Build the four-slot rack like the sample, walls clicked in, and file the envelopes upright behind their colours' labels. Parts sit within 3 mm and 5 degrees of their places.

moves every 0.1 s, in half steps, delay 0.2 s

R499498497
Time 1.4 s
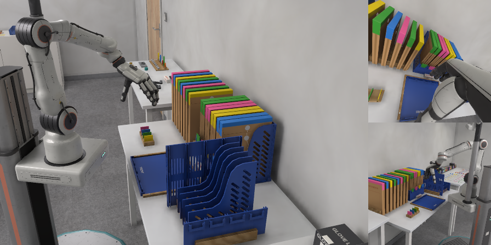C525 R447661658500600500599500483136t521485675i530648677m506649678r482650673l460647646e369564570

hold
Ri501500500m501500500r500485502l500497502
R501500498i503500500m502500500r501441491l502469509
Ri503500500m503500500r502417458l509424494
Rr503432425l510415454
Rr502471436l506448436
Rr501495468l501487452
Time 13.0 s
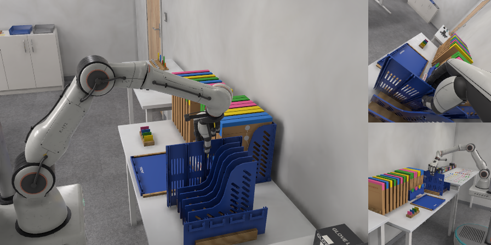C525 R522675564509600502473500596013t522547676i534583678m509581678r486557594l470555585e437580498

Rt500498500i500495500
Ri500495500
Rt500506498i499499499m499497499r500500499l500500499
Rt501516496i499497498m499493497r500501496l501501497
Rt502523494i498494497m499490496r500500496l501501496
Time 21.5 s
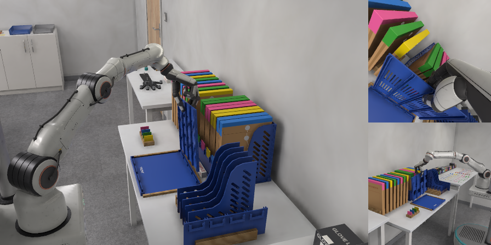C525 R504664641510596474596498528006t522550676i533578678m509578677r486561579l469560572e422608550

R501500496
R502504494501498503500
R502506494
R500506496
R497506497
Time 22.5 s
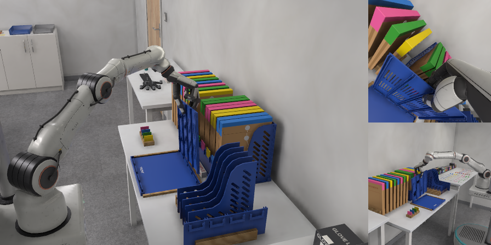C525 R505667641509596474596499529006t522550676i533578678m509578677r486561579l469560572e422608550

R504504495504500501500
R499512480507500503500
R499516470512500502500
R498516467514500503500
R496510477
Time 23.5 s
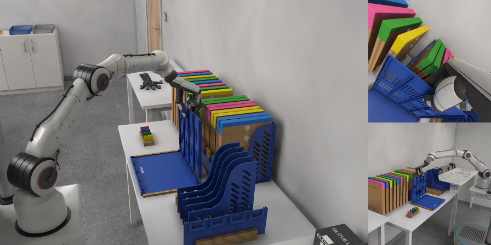C525 R507671636506598484596499529006t521550676i533578678m509578677r486561579l469560572e422598542

R495480509496500499500
R494480511493500497500
R491484514490502498500
R491486514492502499500
R491486514492500499500
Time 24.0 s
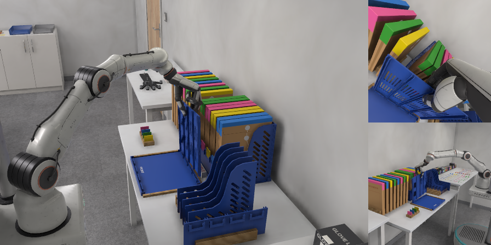C525 R506668638507598480596499529006t521550676i533578678m509578677r486561579l469560572e422601544

R491484512492500499500
R493488508494502498500
R494492504496500499500
hold
R497496497498500499500
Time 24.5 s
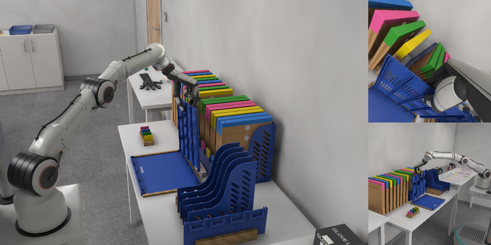C525 R505665642508596473596500528006t521550676i533578678m509578677r486561579l469560572e423614552

hold
hold
R497498492
R496500488501500503500
R497502490
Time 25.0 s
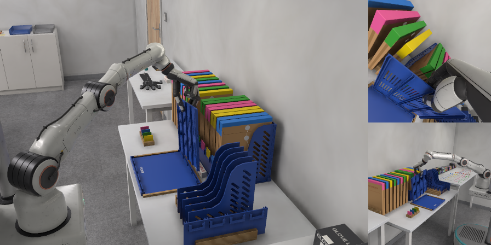C525 R504665643508596472596500528006t521550676i533578678m509578677r486561579l469560572e424617554

R498504493
R497506497
R499502497
R504500500
R510498502
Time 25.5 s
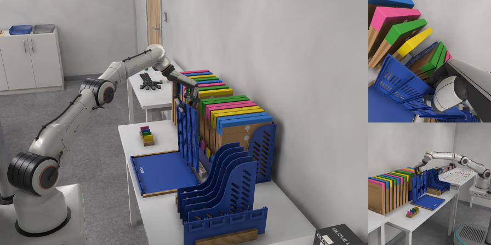C525 R504667641507596472596501528006t521550676i533578678m509578677r486561579l469560572e423613552

R511498504
R509498504
R506502496503500499500
R499508485506500500500
R496506471510500502500
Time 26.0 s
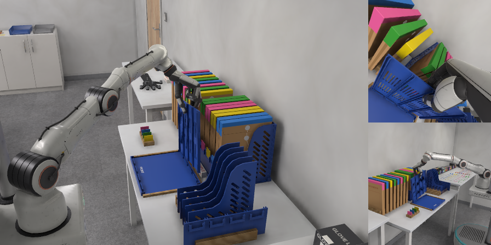C525 R507668643507596473596501528006t521550676i533578678m509578677r486561579l469560572e426624556

R497510463514500503500
R499508470512500502500
R497502484
R496498494
hold
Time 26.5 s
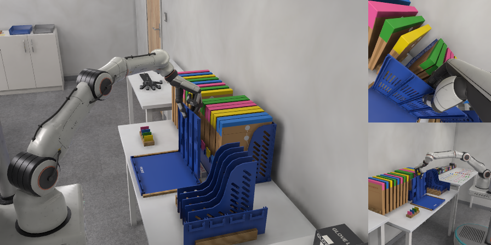C525 R507671638505598481596501528006t521550676i533578678m509578677r486561579l469560572e423602545

hold
R499484497
R499478497
R499474497
R496476499
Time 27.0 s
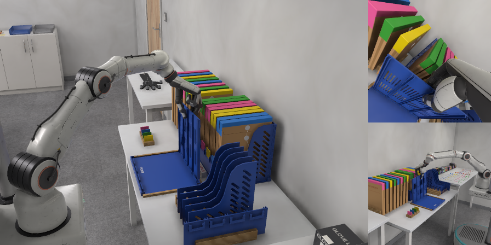C525 R507671637505598481596501528006t521550676i533578678m509578677r486561579l469560572e423601544

R494478504496500499500
R491482512494500498500
R488486515493500497500
R489488513493500495500
R490490509495500496500
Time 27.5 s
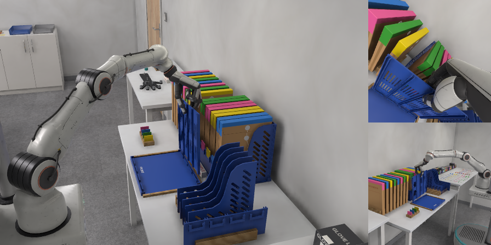C525 R506666639506598479596500528006t521550676i533578678m509578677r486561579l469560572e423604546

R492492503496500499500
R496492500
hold
hold
hold
